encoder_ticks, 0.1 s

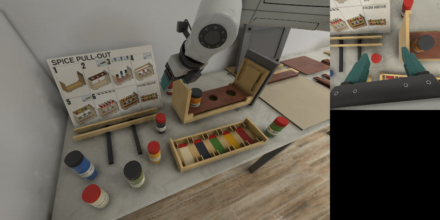R joints 57 101 -86 108 -101 68 47, 860 9 247, 52 8 -85, 16 -99 0, 70. Torso joints 379. Base. Head -20 46. Camera 518 167 501, 65 -24 -72, -34 -94 0
2694,3193,1074,3282,898,2824,2584,70,379,0,0,2048,1820,2571

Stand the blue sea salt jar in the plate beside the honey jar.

2616,3199,1066,3328,860,2837,2682,70,379,0,0,2048,1820,2572
